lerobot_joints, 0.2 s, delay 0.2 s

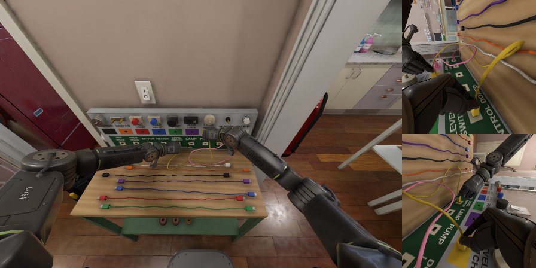R joints 42 26 -50 90 47 -41 -63, 618 -40 964, 77 0 -64, 1 100 0, 0, tips 15 31 105, 15 44 106, 6 38 53, -8 35 47, -19 35 42. L joints 70 39 -109 78 79 3 -63, 614 137 865, 77 0 -64, 1 100 1, 0, tips 17 -33 105, 14 -46 106, 6 -37 53, -8 -34 48, -18 -34 44. Torso joints 789. Base. Head 0 45. Camera 122 0 1463, 71 0 -70, 0 -100 0
{"right_j1.pos": 42.3, "right_j2.pos": 26.0, "right_j3.pos": -50.2, "right_j4.pos": 89.9, "right_j5.pos": 47.4, "right_j6.pos": -41.4, "right_j7.pos": -62.7, "right_grip.pos": 0, "right_thumb_x.pos": 15.2, "right_thumb_y.pos": 30.5, "right_thumb_z.pos": 104.7, "right_index_x.pos": 14.6, "right_index_y.pos": 44.2, "right_index_z.pos": 105.8, "right_middle_x.pos": 5.5, "right_middle_y.pos": 38.2, "right_middle_z.pos": 52.7, "right_ring_x.pos": -8.2, "right_ring_y.pos": 35.4, "right_ring_z.pos": 47.3, "right_little_x.pos": -18.6, "right_little_y.pos": 35.4, "right_little_z.pos": 42.4, "left_j1.pos": 70.1, "left_j2.pos": 39.2, "left_j3.pos": -109.4, "left_j4.pos": 78.3, "left_j5.pos": 79.0, "left_j6.pos": 2.6, "left_j7.pos": -62.9, "left_grip.pos": 0, "left_thumb_x.pos": 16.7, "left_thumb_y.pos": -33.2, "left_thumb_z.pos": 105.3, "left_index_x.pos": 14.1, "left_index_y.pos": -46.0, "left_index_z.pos": 106.3, "left_middle_x.pos": 5.6, "left_middle_y.pos": -37.4, "left_middle_z.pos": 53.3, "left_ring_x.pos": -8.2, "left_ring_y.pos": -34.3, "left_ring_z.pos": 48.0, "left_little_x.pos": -18.2, "left_little_y.pos": -34.0, "left_little_z.pos": 43.6, "t1.pos": 789.2, "forward.pos": 0.0, "left.pos": 0.0, "turn_left.pos": 0.0, "pan.pos": 0.0, "tilt.pos": 45.0}

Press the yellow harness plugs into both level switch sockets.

{"right_j1.pos": 43.2, "right_j2.pos": 25.3, "right_j3.pos": -50.5, "right_j4.pos": 86.8, "right_j5.pos": 48.7, "right_j6.pos": -40.0, "right_j7.pos": -64.7, "right_grip.pos": 0, "right_thumb_x.pos": 17.0, "right_thumb_y.pos": 63.3, "right_thumb_z.pos": 86.8, "right_index_x.pos": 20.6, "right_index_y.pos": 12.4, "right_index_z.pos": 85.8, "right_middle_x.pos": 5.5, "right_middle_y.pos": 38.2, "right_middle_z.pos": 52.6, "right_ring_x.pos": -8.3, "right_ring_y.pos": 34.6, "right_ring_z.pos": 48.1, "right_little_x.pos": -18.4, "right_little_y.pos": 35.5, "right_little_z.pos": 42.3, "left_j1.pos": 67.6, "left_j2.pos": 40.2, "left_j3.pos": -105.7, "left_j4.pos": 79.0, "left_j5.pos": 80.4, "left_j6.pos": 1.0, "left_j7.pos": -67.0, "left_grip.pos": 0, "left_thumb_x.pos": 17.1, "left_thumb_y.pos": -67.9, "left_thumb_z.pos": 85.4, "left_index_x.pos": 20.7, "left_index_y.pos": -11.4, "left_index_z.pos": 84.8, "left_middle_x.pos": 5.6, "left_middle_y.pos": -37.5, "left_middle_z.pos": 53.3, "left_ring_x.pos": -8.3, "left_ring_y.pos": -34.4, "left_ring_z.pos": 47.7, "left_little_x.pos": -17.9, "left_little_y.pos": -34.0, "left_little_z.pos": 43.6, "t1.pos": 788.9, "forward.pos": 0.4, "left.pos": 0.0, "turn_left.pos": 0.0, "pan.pos": 0.1, "tilt.pos": 45.1}
